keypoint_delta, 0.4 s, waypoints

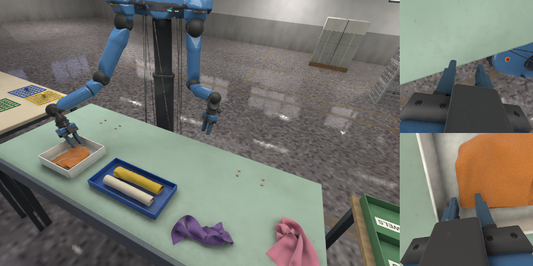R -680 786 905, 38 91 -18, -43 0 -90, 33. L 94 713 1024, -15 97 -19, -58 6 81, 39. Base. Camera 824, 5 58 81, 100 -8 0

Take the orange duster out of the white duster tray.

R505511498500501499500501499 L500500500 B500500500
